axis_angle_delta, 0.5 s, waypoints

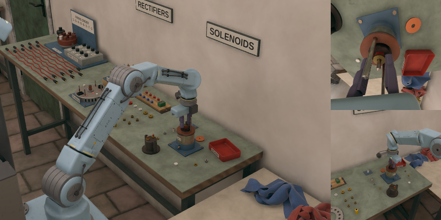R 668 88 119, 0 0 -100, 100 0 0, 28. Camera -399 -1164 1080, 53 70 -48, 79 -61 -1

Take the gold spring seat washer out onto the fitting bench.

position: 0.0 0.0 0.0; rotation: -0.09 0.66 -0.75 0.3; gripper: 1.4
